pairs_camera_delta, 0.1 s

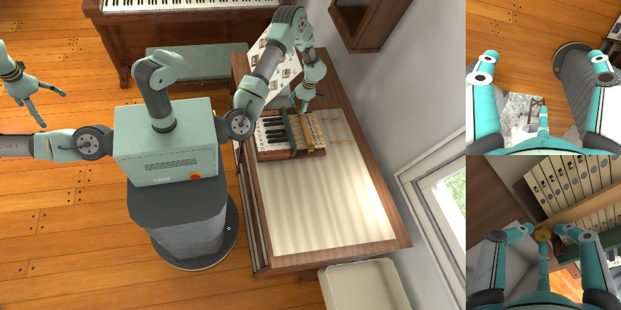R 321 -236 1263, -5 47 88, -79 52 -32, 37, tips 0 -26 147, 21 17 147, -23 13 147. L -691 -175 943, -5 47 88, 64 -66 39, 142, tips 0 82 147, 71 -41 147, -71 -41 147. Base. Camera 1082, 5 -47 -88

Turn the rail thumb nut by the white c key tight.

R: position x=+1 y=+0 z=+0 rotation rx=+1.7 ry=-17.7 rz=-33.3 grip=-1 thumb thumb_x=+0 thumb_y=+0 thumb_z=+0 index index_x=+2 index_y=-4 index_z=+0 middle middle_x=+0 middle_y=+0 middle_z=+0 | L: position x=+1 y=+0 z=-1 rotation rx=+0.0 ry=-0.1 rz=+0.1 | base forward=+0 left=+0 turn_left=+0.0
